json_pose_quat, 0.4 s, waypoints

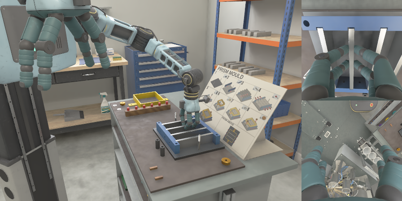R 428 -196 456, 0 0 -100, 0 100 0, 112, tips 19 -66 131, 19 66 131, -19 66 131, -19 -66 131. L 433 418 59, -4 1 -100, 71 -70 -4, 3, tips 19 9 130, 19 -10 131, -19 -10 131, -19 10 131. Base. Camera 709 -457 539, -44 82 -37, 89 46 -3
{"right": {"position": [0.428, -0.196, 0.456], "rotation": [0.001, 0.001, 1.000, 0.000], "gripper": 0.112, "thumb": [0.019, -0.066, 0.131], "index": [0.019, 0.066, 0.131], "middle": [-0.019, 0.066, 0.131], "ring": [-0.019, -0.066, 0.131]}, "left": {"position": [0.433, 0.418, 0.059], "rotation": [0.014, -0.923, -0.385, 0.016], "gripper": 0.003, "thumb": [0.019, 0.009, 0.130], "index": [0.019, -0.010, 0.131], "middle": [-0.019, -0.010, 0.131], "ring": [-0.019, 0.010, 0.131]}, "base": [0.000, 0.000, 0.000]}

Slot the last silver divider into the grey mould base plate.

{"right": {"position": [0.429, -0.195, 0.456]}, "left": {"position": [0.433, 0.417, 0.065], "rotation": [0.012, -0.922, -0.387, 0.020], "gripper": 0.008, "thumb": [0.019, 0.012, 0.130], "index": [0.019, -0.014, 0.131], "middle": [-0.019, -0.013, 0.131], "ring": [-0.019, 0.013, 0.131]}}
